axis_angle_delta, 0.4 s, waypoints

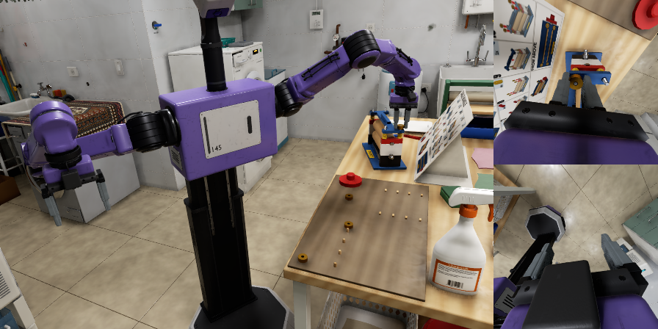R 259 -460 270, 0 0 -100, 0 -100 0, 94. L 202 694 191, 0 0 -100, -72 -69 0, 25. Base. Camera 1044 -433 661, -81 42 -42, 49 87 -9

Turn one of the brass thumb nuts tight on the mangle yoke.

right position: 0.0 0.0 0.0
left position: 0.0 0.0 0.0; rotation: 0.00 0.00 -1.00 14.1; gripper: 1.6
base: 0.0 0.0 0.0
